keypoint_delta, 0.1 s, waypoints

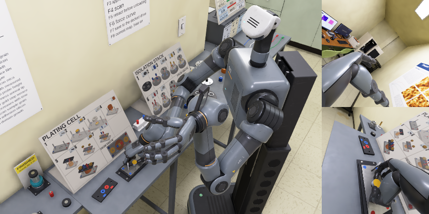R -123 1153 883, 0 100 -1, -97 0 -23, 10, tips 18 28 108, 25 63 109, 6 45 64, -14 43 57. L -30 569 532, -100 -2 -4, -4 1 100, 96, tips 17 13 122, 29 -106 123, 6 -107 125, -18 -107 121. Base. Camera 1167, 0 67 75, 100 0 0

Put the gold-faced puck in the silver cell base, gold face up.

R500504500490500498510500502t501505498i500493497m500500500r500500501 L500500499 B500500500
